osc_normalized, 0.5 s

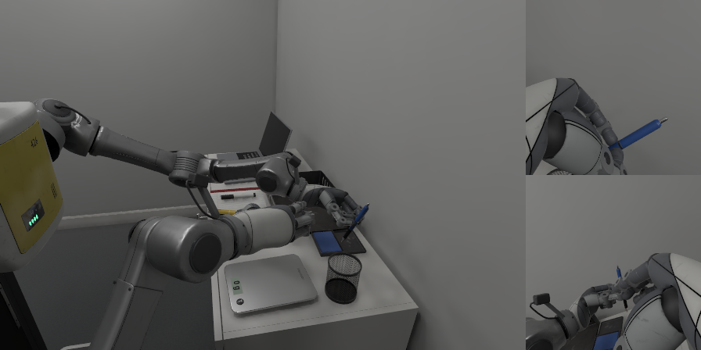R 609 -170 1067, 20 90 -40, 98 -20 3, 104, tips 9 -10 133, 25 112 135, 7 113 135, -11 113 131. L 821 -113 969, 28 -91 -30, -93 -34 15, 0, tips 18 -43 123, 19 -64 124, 7 -48 72, -11 -45 64. Camera 496 -673 1393, 17 88 -44, 98 -18 0

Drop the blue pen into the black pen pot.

[-0.001, 0.000, 0.001, 0.000, 0.000, 0.000, -1.00, 0.000, 0.000, 0.000, 0.000, 0.000, 0.000, 0.000, 0.000, 0.000, 0.000, 0.000, 0.000, 0.070, -0.139, -0.084, -0.067, 0.003, 0.033, 1.00, 0.000, 0.000, 0.000, 0.000, 0.000, 0.000, 0.000, 0.000, 0.000, 0.000, 0.000, 0.000]
